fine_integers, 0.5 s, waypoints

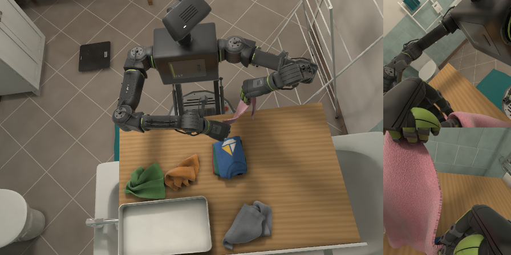R 385 141 1044, -37 12 -92, 39 92 -4, 0, tips 15 45 124, 22 52 126, 5 44 122, -13 47 122, -28 49 109. L 310 251 1172, 1 -12 -99, 16 98 -12, 0, tips 19 -42 123, 20 -59 125, 2 -49 127, -13 -48 122, -27 -49 110. Base. Camera 871 118 2248, -38 -9 -92, 4 99 -11
38461,14146,104385,-5513,-26846,-609,0,1539,4451,12386,2194,5193,12614,527,4379,12241,-1290,4729,12197,-2774,4927,10947,30974,25069,117161,2552,31083,-1855,0,1853,-4193,12350,1951,-5897,12485,233,-4926,12664,-1279,-4757,12173,-2739,-4940,10963,0,0,0

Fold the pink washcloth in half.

37232,16703,106225,-7906,-27515,-982,0,2006,8115,10174,1833,2646,11300,494,3784,11862,-1290,4722,12197,-2765,4923,10947,31237,30741,116105,-938,31055,-2143,0,2058,-7618,10367,2022,-4056,11734,484,-3594,11912,-1280,-4753,12175,-2730,-4938,10964,5,-11,2
